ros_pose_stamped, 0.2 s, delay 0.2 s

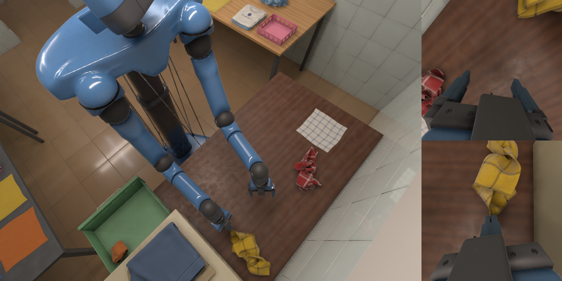R 638 -193 80, 46 6 -88, 19 -98 3, 2. L 648 37 127, 26 -5 -96, -73 -66 -17, 94. Base. Camera 686 -232 1232, -35 24 -90, 70 71 -8
right_pose: {position: {x: 0.6384, y: -0.1927, z: 0.0796}, orientation: {x: -0.966, y: -0.098, z: -0.240, w: 0.007}}
right_gripper: {position: 0.0018}
left_pose: {position: {x: 0.6479, y: 0.0368, z: 0.1270}, orientation: {x: -0.901, y: 0.412, z: -0.131, w: 0.034}}
left_gripper: {position: 0.0937}
base: {forward: 0.0000, left: 0.0000, turn_left: 0.000}

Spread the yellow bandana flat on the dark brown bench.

right_pose: {position: {x: 0.6060, y: -0.1743, z: 0.1017}, orientation: {x: -0.967, y: -0.086, z: -0.240, w: 0.019}}
right_gripper: {position: 0.0046}
left_pose: {position: {x: 0.6477, y: 0.0366, z: 0.1273}, orientation: {x: -0.901, y: 0.412, z: -0.131, w: 0.034}}
base: {forward: 0.0000, left: 0.0001, turn_left: 0.000}
